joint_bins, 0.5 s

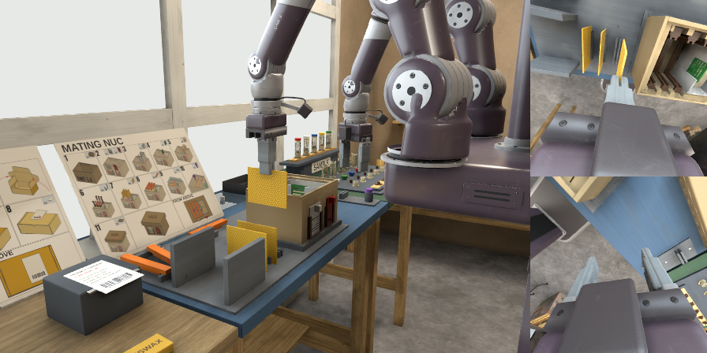R joints 8 11 36 108 0 25 -73, 370 -234 156, 0 0 -100, 90 -43 0, 70. L joints -9 16 23 106 0 34 13, 412 134 201, 1 0 -100, 8 -100 0, 2. Torso joints 756. Base. Camera -121 855 379, 58 -78 -21, -80 -60 -1

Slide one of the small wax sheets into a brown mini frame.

128 128 128 128 128 128 128 191 85 133 118 109 117 138 180 0 128 128 128 128
